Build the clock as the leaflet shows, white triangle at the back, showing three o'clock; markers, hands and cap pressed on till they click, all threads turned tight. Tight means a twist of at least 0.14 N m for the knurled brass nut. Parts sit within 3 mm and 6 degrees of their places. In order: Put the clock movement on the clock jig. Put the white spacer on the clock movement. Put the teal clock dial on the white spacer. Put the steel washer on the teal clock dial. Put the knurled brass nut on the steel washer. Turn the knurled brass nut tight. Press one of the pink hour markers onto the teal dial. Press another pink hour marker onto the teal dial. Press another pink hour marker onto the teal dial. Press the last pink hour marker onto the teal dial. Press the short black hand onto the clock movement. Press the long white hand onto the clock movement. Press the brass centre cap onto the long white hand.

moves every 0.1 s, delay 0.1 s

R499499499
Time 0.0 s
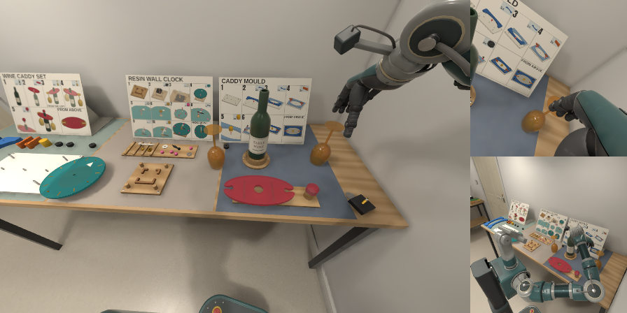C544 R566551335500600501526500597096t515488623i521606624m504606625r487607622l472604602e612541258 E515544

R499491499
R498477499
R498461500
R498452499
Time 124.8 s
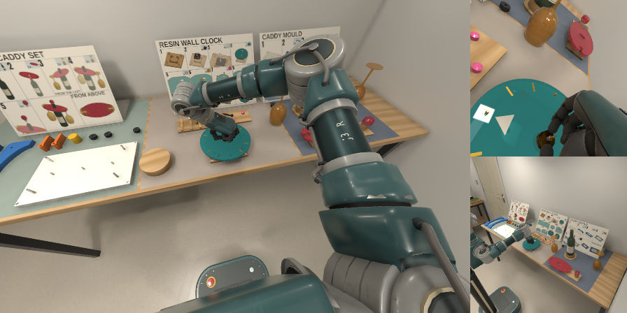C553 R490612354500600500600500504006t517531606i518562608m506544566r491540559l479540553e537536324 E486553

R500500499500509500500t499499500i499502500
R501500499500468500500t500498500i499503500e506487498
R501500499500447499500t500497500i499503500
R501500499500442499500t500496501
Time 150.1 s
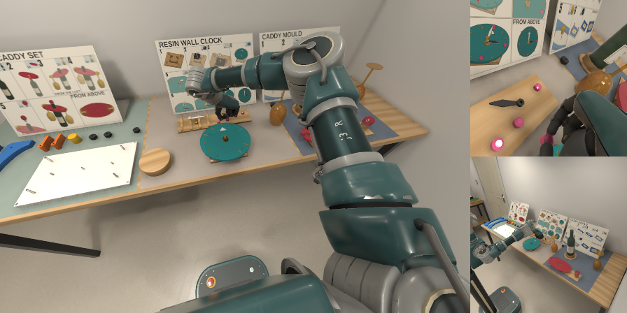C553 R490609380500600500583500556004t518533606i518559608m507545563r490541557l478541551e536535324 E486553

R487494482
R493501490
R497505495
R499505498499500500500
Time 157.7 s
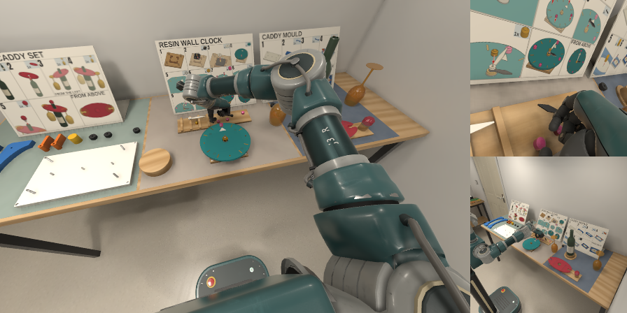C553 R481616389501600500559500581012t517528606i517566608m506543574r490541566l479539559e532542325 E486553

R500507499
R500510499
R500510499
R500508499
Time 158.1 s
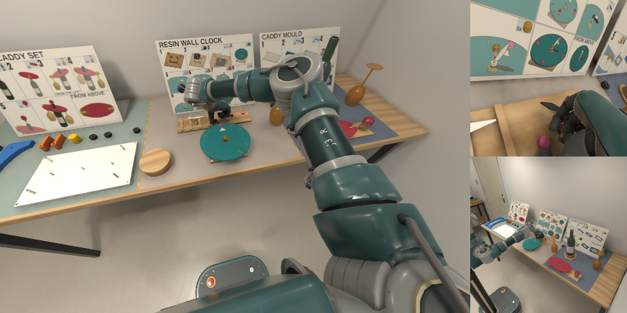C553 R481619389501600500559500581012t517528606i517566608m506543574r490541566l479539559e532543325 E486553

R500505499
R499502498
hold
hold
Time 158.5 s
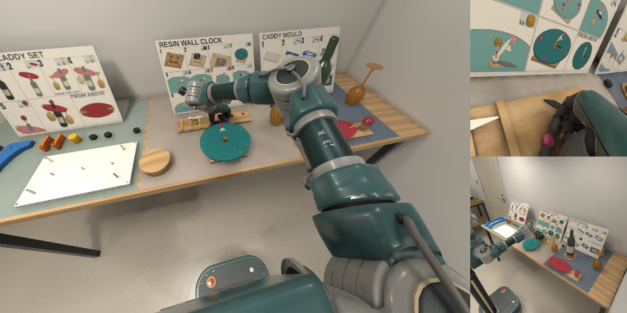C553 R481621389501600500559500581012t517528606i517566608m506543574r490541566l479539559e531545325 E486553

Rt500503500i500497500
R500500499t500505500i501494500
hold
Ri501494499
Ri500495500
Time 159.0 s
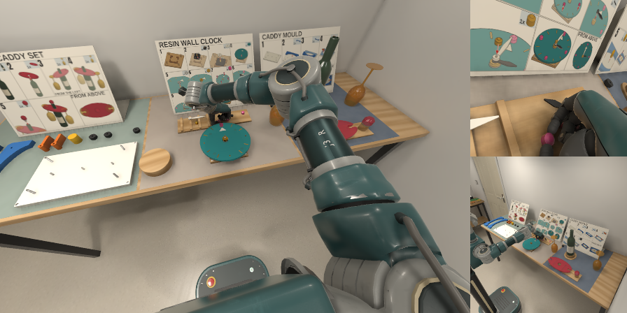C553 R481621389501600500559500581005t517532607i518561608m506543574r490541566l479539559e532545325 E486553

Rt500498499i500498499
Rt501501498i501497498m500500499r500500499l500500499
Rt501504497i501495496m500500497r500500497l500500497
hold
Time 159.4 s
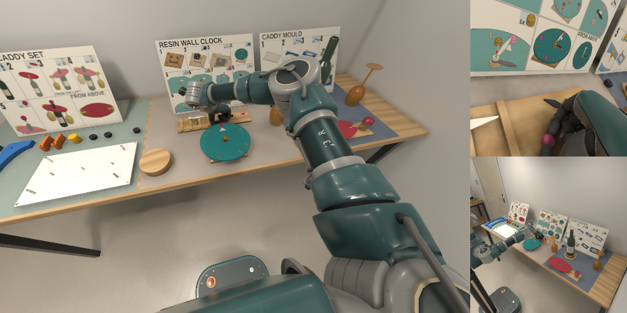C553 R481621389501600500559500581005t518531606i519559608m506543573r490541565l479539559e532545325 E486553

Rt500505498i501494498m501500497r500500497
R499499499m501500497r500500497l501501498
Rm500500497l501501498
Ri501493497m500500497r500500497l501501498
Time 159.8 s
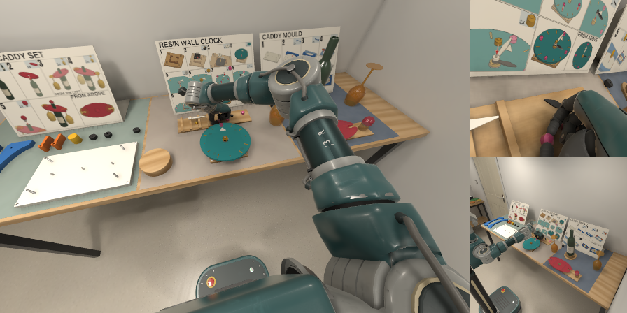C553 R481621389501600500559500581003t518533606i519559608m507543569r490541561l479540556e531545325 E486553

Rt500504498m500500497r500500497l500500498
hold
R500497499m500500497r500501497l500500498
R500487499
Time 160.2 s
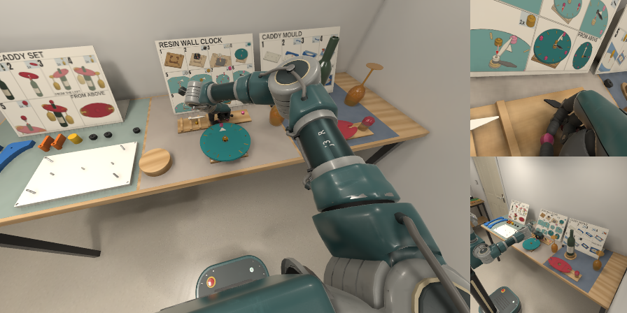C553 R481621389501600500559500581003t518533606i518559608m507543566r490540558l479540553e531545325 E486553

R499475497
R496468487m500501499r499501499l500501499
R493468475
R489476463
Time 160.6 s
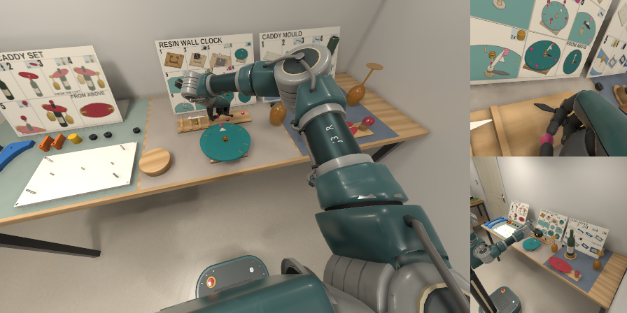C553 R480611386501600500559500581003t518533606i518559608m507544564r490542556l479541552e533540324 E486553

R487487455
R486495451
R486497451
R486498454
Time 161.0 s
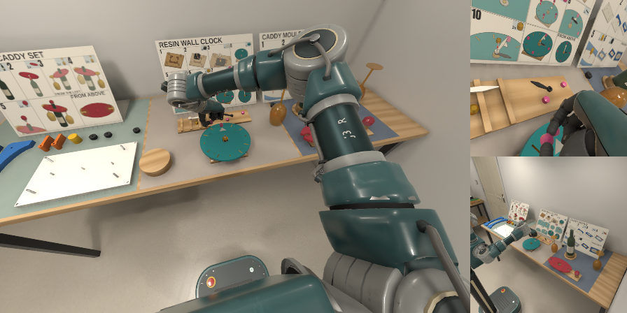C553 R475606368501600500559499581003t518533606i518559608m507544563r490542556l478541552e535532323 E486553

R487500457
R490502466
R492502475
R495505486
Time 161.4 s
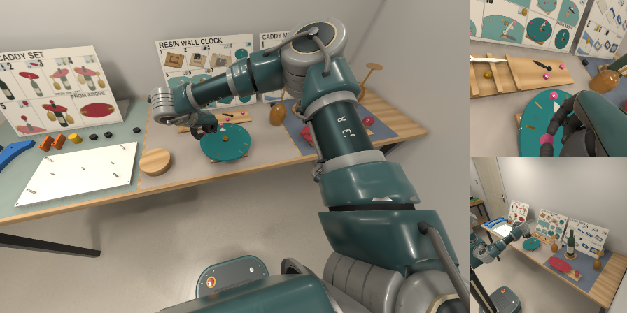C553 R471607351501600500559499581003t518533606i518559608m507544563r490542556l478541552e532530322 E486553

R498508493
R499506498499500500500
R499502499
hold
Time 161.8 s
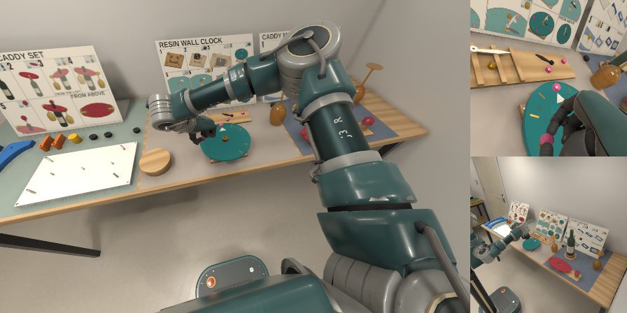C553 R470609350501600499559500581003t518533606i518559608m507544563r490542556l478541552e532531323 E486553

hold
R500501498
R500503498
R500505497
R500505497499500500500
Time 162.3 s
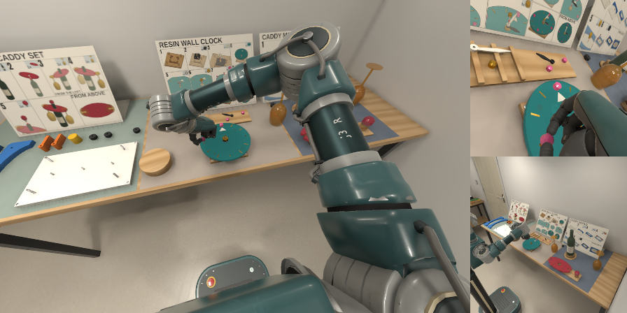C553 R470610350501600499559500581003t518533606i518559608m507544563r490542556l478541552e532532323 E486553

R500505497
R500505498
R500505498
R500505499
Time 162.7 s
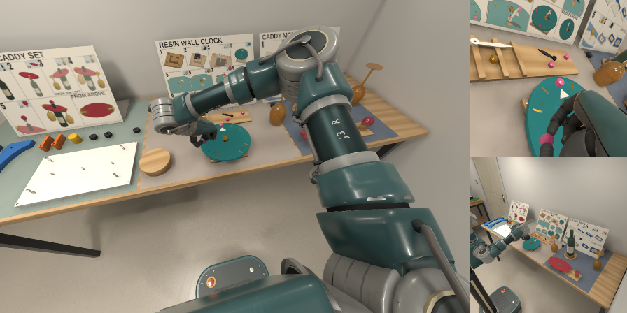C553 R470612349501600498559501581003t518533606i518559608m507544563r490542556l478541552e532533323 E486553

hold
hold
hold
hold
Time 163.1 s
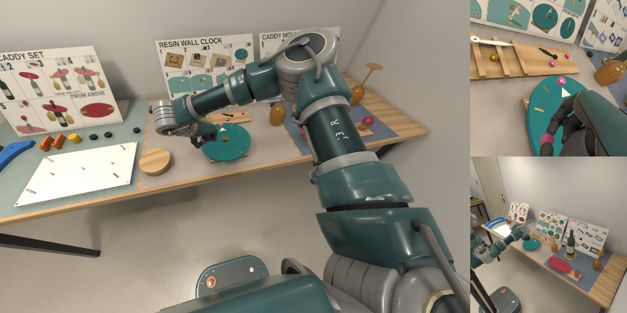C553 R470613349501600498559501581003t518533606i518559608m507544563r490542556l478541552e532534323 E486553

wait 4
R500500499t499505497i501492495m500501499r500501499
R502500499t500507497i502490494
R502502499
R502505500
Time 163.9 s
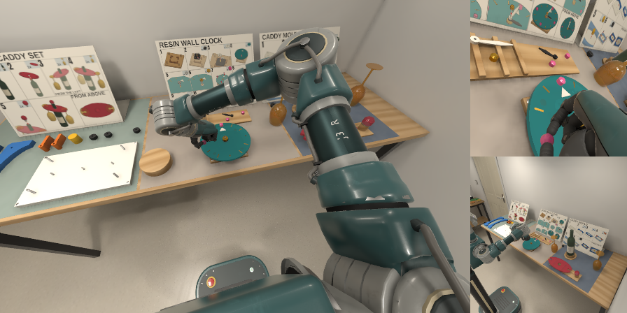C553 R471613349501600498559501581003t518533606i518559608m507545563r490543556l478541551e532534323 E486553

R501508500
R501510499
R501510499
R501508499
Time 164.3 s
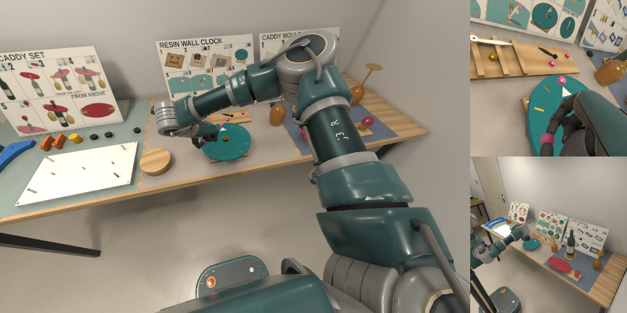C553 R471614350500600499559501581004t518533606i519559607m507545562r490543556l478541551e532534324 E486553

R500503499
R498498499
R498496498
R498495498
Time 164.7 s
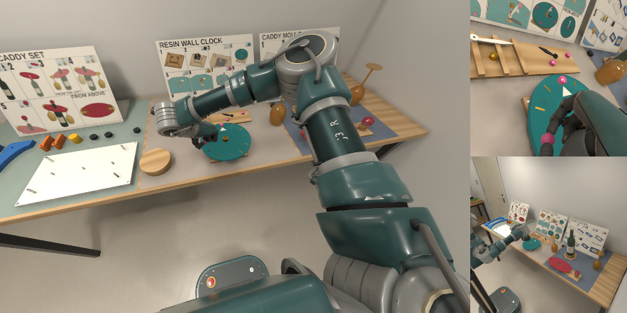C553 R471614349501600498559501581004t518533606i519559607m507545562r490543556l478541551e532534323 E486553

R499496498
hold
hold
hold
